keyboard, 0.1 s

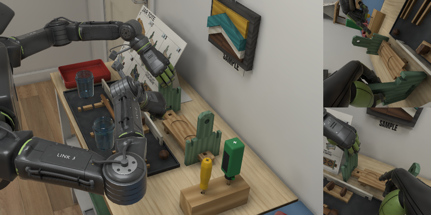R -30 748 1034, -16 91 38, 90 -3 44, 71, tips 15 -12 123, 15 105 124, 6 43 74, -10 40 66, -21 39 60. L 24 761 1241, 45 86 24, -43 -3 90, 10, tips 16 -31 125, 21 -56 126, 5 -57 125, -12 -54 122, -27 -52 109. Base. Camera 916, 1 57 82, 100 -2 0

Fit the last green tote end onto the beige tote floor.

R> x23 thumb 0 9 1 index 0 -9 1 L> f3 s1 e1 x10
